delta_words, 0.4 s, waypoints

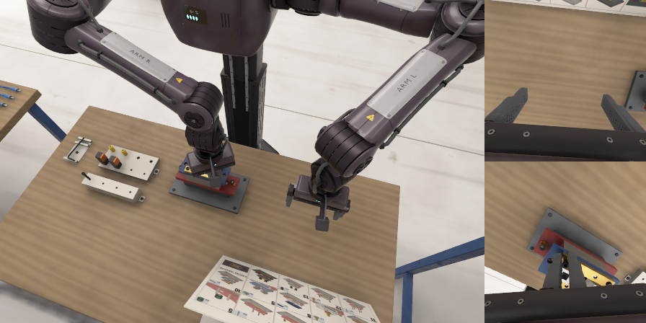R -94 702 350, 0 100 0, -95 0 -31, 9. L 160 685 248, 0 100 0, -95 0 31, 110. Base. Camera 857, -2 87 49, 100 3 0

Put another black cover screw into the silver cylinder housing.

R down 6 tipaway 0 close 9 L right 0 B500500500
